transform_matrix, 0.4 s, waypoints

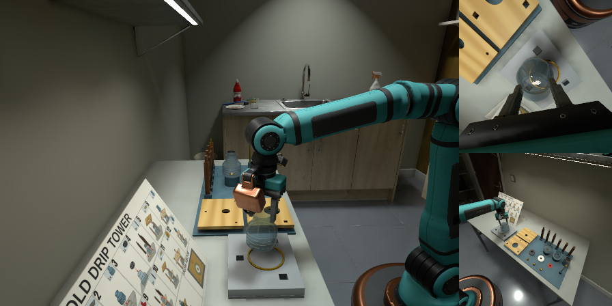R 644 245 147, 1 0 -100, -95 31 -1, 53. Camera 586 912 562, 20 -92 -33, -98 -21 -2
matrix: -0.310 -0.951 0.006 0.644 -0.951 0.310 -0.004 0.245 0.002 -0.007 -1.000 0.147; gripper: 0.053

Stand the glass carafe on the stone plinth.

matrix: -0.310 -0.951 0.003 0.629 -0.951 0.310 0.003 0.277 -0.004 -0.002 -1.000 0.136; gripper: 0.047
